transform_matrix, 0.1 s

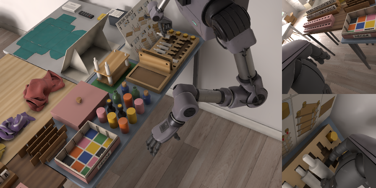R -62 -607 94, 4 43 -90, -77 -56 -31, 7, tips 13 31 124, 22 62 125, 5 44 65, -12 41 57, -27 39 52. L 333 300 322, -6 7 -100, -99 13 7, 96, tips 15 12 123, 26 -105 124, 5 -106 125, -16 -106 122, -40 -102 103. Base. Camera 564 931 1377, -17 -65 -75, -93 35 -9
right matrix: 0.642 -0.765 0.043 -0.062 -0.702 -0.564 0.435 -0.607 -0.308 -0.310 -0.900 0.094; gripper: 0.007; thumb: 0.013 0.031 0.124; index: 0.022 0.062 0.125; middle: 0.005 0.044 0.065; ring: -0.012 0.041 0.057; little: -0.027 0.039 0.052
left matrix: -0.133 -0.989 -0.061 0.333 -0.989 0.128 0.069 0.300 -0.061 0.070 -0.996 0.322; gripper: 0.096; thumb: 0.015 0.012 0.123; index: 0.026 -0.105 0.124; middle: 0.005 -0.106 0.125; ring: -0.016 -0.106 0.122; little: -0.040 -0.102 0.103
base: 0.000 0.000 0.000

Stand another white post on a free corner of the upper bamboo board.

right matrix: 0.721 -0.640 0.265 -0.025 -0.677 -0.570 0.466 -0.609 -0.147 -0.515 -0.844 0.101; gripper: 0.000; thumb: 0.018 0.050 0.118; index: 0.020 0.041 0.116; middle: 0.005 0.045 0.063; ring: -0.011 0.041 0.057; little: -0.027 0.039 0.051
left matrix: -0.132 -0.989 -0.061 0.333 -0.989 0.128 0.071 0.301 -0.063 0.069 -0.996 0.322
